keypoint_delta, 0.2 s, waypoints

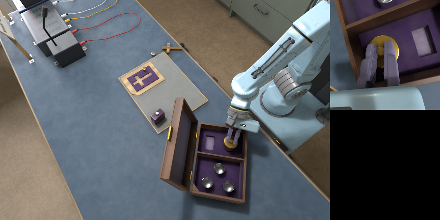R 175 807 278, -24 66 -72, -94 2 33, 12. Camera 890, -7 89 45, 100 7 0

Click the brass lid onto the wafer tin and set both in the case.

R500505500489500504511500496
